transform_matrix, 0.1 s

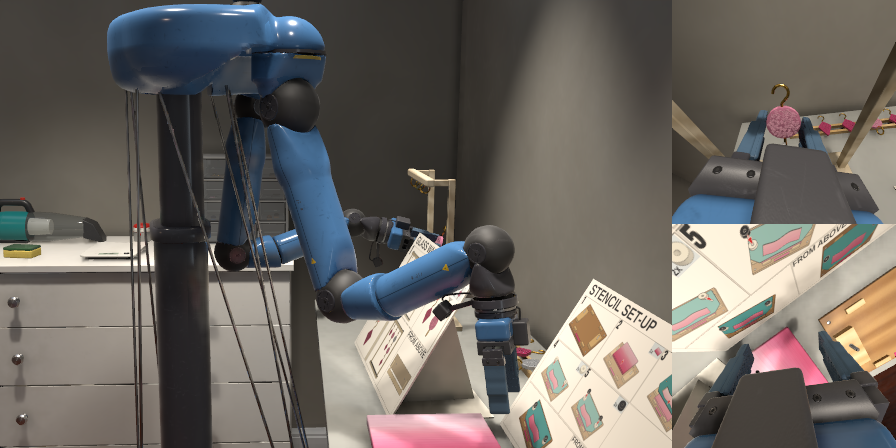R 342 -603 119, 9 -14 -98, -59 -80 6, 94. L 539 186 195, 94 -23 -24, -29 -92 -27, 47. Base. Camera -161 -1542 554, 24 96 -16, 97 -24 1
right matrix: 0.801 -0.591 0.095 0.342 -0.577 -0.804 -0.145 -0.603 0.162 0.061 -0.985 0.119; gripper: 0.094
left matrix: 0.160 -0.291 0.943 0.539 -0.322 -0.919 -0.229 0.186 0.933 -0.267 -0.241 0.195; gripper: 0.047
base: 0.000 0.000 0.000

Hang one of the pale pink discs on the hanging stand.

right matrix: 0.801 -0.591 0.094 0.342 -0.577 -0.804 -0.145 -0.603 0.162 0.062 -0.985 0.119
left matrix: -0.013 -0.233 0.972 0.497 -0.275 -0.934 -0.228 0.193 0.961 -0.270 -0.052 0.237; gripper: 0.041
